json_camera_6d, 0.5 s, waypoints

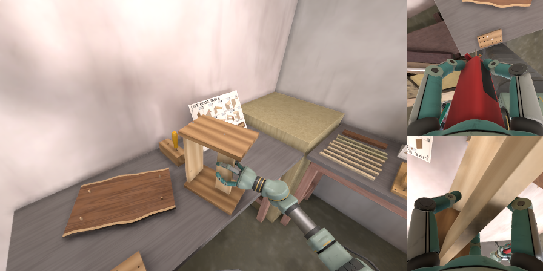R 77 136 716, -83 -32 46, -56 48 -68, 56, tips 0 -36 146, 31 18 147, -31 18 147. L -385 65 233, -2 81 59, 65 -44 62, 39, tips 0 24 145, 20 -17 146, -31 -9 146. Base. Head -19 35. Camera 1550, 0 -82 -58
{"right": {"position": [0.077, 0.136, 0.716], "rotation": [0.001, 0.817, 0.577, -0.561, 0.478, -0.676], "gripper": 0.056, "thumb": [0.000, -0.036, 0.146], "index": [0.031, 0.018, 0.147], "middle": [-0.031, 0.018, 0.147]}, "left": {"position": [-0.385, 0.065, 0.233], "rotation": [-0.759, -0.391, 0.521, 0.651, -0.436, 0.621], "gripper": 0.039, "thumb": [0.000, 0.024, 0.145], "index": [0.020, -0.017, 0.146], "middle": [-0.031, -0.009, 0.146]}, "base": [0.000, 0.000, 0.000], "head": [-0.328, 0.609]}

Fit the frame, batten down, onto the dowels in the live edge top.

{"right": {"position": [0.050, 0.125, 0.731], "rotation": [0.003, 0.817, 0.576, -0.563, 0.478, -0.675], "gripper": 0.056, "thumb": [0.000, -0.037, 0.146], "index": [0.031, 0.018, 0.147], "middle": [-0.031, 0.018, 0.147]}, "left": {"position": [-0.385, 0.064, 0.232], "rotation": [-0.759, -0.390, 0.522, 0.651, -0.437, 0.620], "gripper": 0.024, "thumb": [-0.001, -0.008, 0.125], "index": [-0.017, 0.006, 0.116], "middle": [0.016, 0.013, 0.112]}, "base": [0.000, 0.000, 0.000], "head": [-0.328, 0.609]}
